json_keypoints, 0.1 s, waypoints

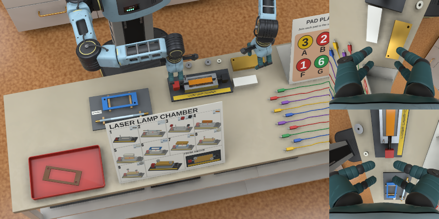R 436 20 922, -1 0 -100, 98 -21 -1, 32, tips 19 -24 110, 19 24 110, -19 24 110, -19 -24 110. L 498 358 917, 1 0 -100, -100 0 -1, 50, tips 18 33 131, 19 -33 131, -19 -32 131, -19 33 131. Base. Camera 1239 -310 2625, -36 13 -92, 36 93 -1
{"right": {"points": [437.0, 20.6, 1041.6, 410.4, 25.4, 921.9, 460.9, 14.6, 921.3], "thumb": [18.6, -23.6, 109.6], "index": [18.6, 24.2, 109.9], "middle": [-18.6, 24.5, 109.9], "ring": [-18.6, -24.1, 109.8]}, "left": {"points": [495.8, 358.2, 1037.0, 462.6, 358.0, 916.5, 532.4, 358.3, 917.5], "thumb": [18.4, 33.2, 130.7], "index": [18.6, -32.7, 131.0], "middle": [-18.6, -32.5, 130.7], "ring": [-18.6, 32.8, 130.8]}, "base": [0.0, 0.0, 0.000]}

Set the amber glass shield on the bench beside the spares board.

{"right": {"points": [461.4, 87.5, 1035.1, 439.3, 92.9, 915.0, 484.5, 82.8, 915.1], "thumb": [18.6, -21.4, 108.5], "index": [18.6, 22.2, 108.9], "middle": [-18.6, 22.5, 108.9], "ring": [-18.6, -22.1, 108.8]}, "left": {"points": [475.1, 389.7, 1055.0, 439.9, 385.4, 935.0, 510.6, 393.1, 935.0], "thumb": [18.4, 33.9, 130.7], "index": [18.6, -32.8, 131.0], "middle": [-18.6, -33.4, 130.8], "ring": [-18.6, 33.9, 130.9]}, "base": [0.6, -0.7, 0.001]}
